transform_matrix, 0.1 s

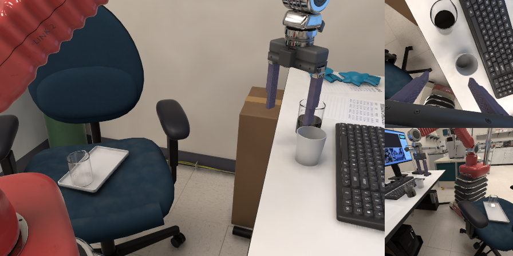R 716 86 882, 0 0 -100, 18 -98 0, 104. Camera 147 -493 1247, 41 78 -47, 89 -46 1
matrix: 0.984 0.180 0.003 0.716 0.180 -0.984 0.001 0.086 0.003 -0.001 -1.000 0.882; gripper: 0.104

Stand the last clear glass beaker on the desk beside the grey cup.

matrix: 0.977 0.213 -0.005 0.675 0.213 -0.977 -0.001 0.122 -0.005 0.000 -1.000 0.879
